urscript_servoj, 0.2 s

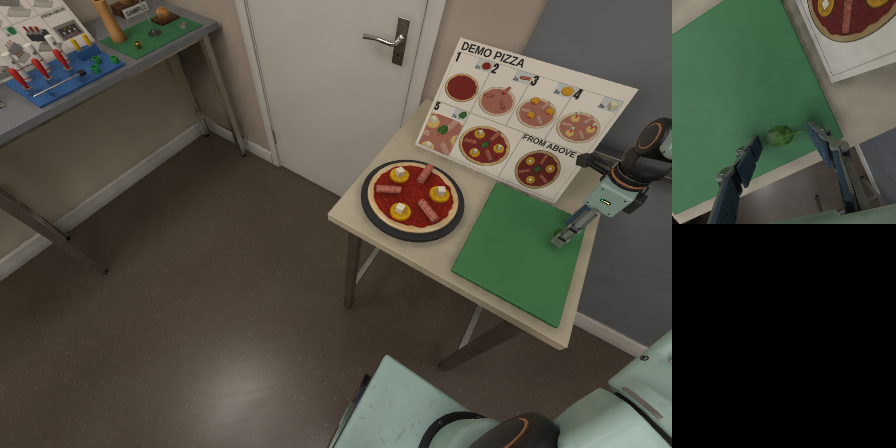R joints 26 61 35 72 -35 59 -64, 638 -69 33, -1 0 -100, 98 -22 -1, 73. Torso joints 409. Base. Camera -22 175 672, 46 31 -83, 56 -83 0
servoj([0.4507, 1.0600, 0.6064, 1.2545, -0.6190, 1.0221, -1.1127])
rq_move(120)
set_torso([0.409])
set_base([0.000, 0.000, 0.0000])

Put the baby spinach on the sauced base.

servoj([0.4508, 1.0589, 0.6065, 1.2549, -0.6188, 1.0224, -1.1130])
rq_move(160)
